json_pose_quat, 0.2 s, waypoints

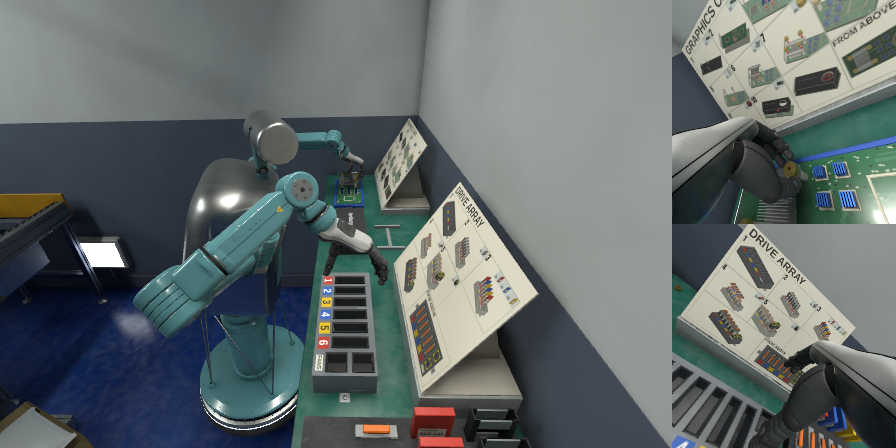R 339 -419 241, 0 0 -100, 94 -35 0, 96, tips 15 -12 123, 21 106 124, 4 106 125. L 540 468 65, -1 0 -100, -96 -29 1, 24, tips 15 -27 124, 24 -66 125, 6 -66 125. Base. Camera 221 -966 701, 13 85 -52, 99 -17 -3
{"right": {"position": [0.339, -0.419, 0.241], "rotation": [0.001, 0.821, 0.571, 0.000], "gripper": 0.096, "thumb": [0.015, -0.012, 0.123], "index": [0.021, 0.106, 0.124], "middle": [0.004, 0.106, 0.125]}, "left": {"position": [0.540, 0.468, 0.065], "rotation": [0.004, 0.804, -0.595, -0.004], "gripper": 0.024, "thumb": [0.015, -0.027, 0.124], "index": [0.024, -0.066, 0.125], "middle": [0.006, -0.066, 0.125]}, "base": [0.000, 0.000, 0.000]}

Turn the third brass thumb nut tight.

{"left": {"position": [0.542, 0.469, 0.066], "rotation": [0.001, 0.929, -0.371, -0.003], "thumb": [0.015, -0.026, 0.125], "middle": [0.006, -0.066, 0.126]}}
